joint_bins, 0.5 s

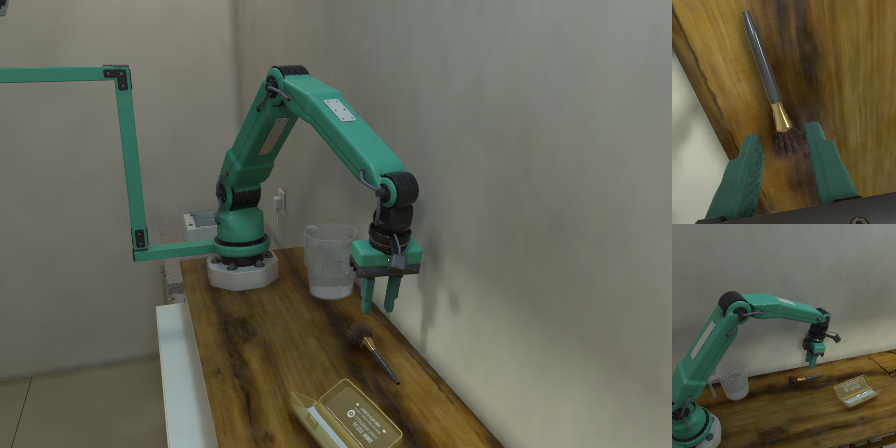R joints -19 37 82 71 19, 473 159 116, -18 -6 -98, 0 -100 6, 33. Camera 1326 -202 565, -90 30 -31, 32 95 0

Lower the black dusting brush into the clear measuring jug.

129 168 91 132 120 75
